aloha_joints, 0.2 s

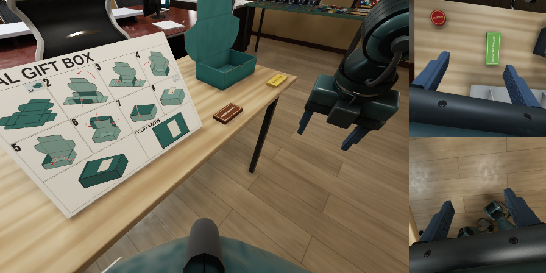R joints 118 60 -100 126 -82 96 -81, 380 -250 140, 16 -12 -98, -57 -82 1, 74. L joints 134 68 -102 79 82 -106 45, 464 526 302, 30 25 -92, 65 -76 0, 80. Torso joints 264. Base. Head 0 44. Camera 111 0 396, 72 0 -69, 0 -100 0
[2.346, 1.178, -1.780, 1.370, 1.434, -1.857, 0.790, 0.73, 2.064, 1.047, -1.749, 2.191, -1.426, 1.677, -1.420, 0.68, 0.264, 0.000, 0.000, 0.000, -0.002, 0.767]

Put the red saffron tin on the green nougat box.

[2.302, 1.241, -1.791, 1.261, 1.385, -1.806, 0.651, 0.73, 2.062, 1.047, -1.750, 2.193, -1.429, 1.675, -1.418, 0.68, 0.266, 0.000, 0.000, 0.000, 0.000, 0.767]
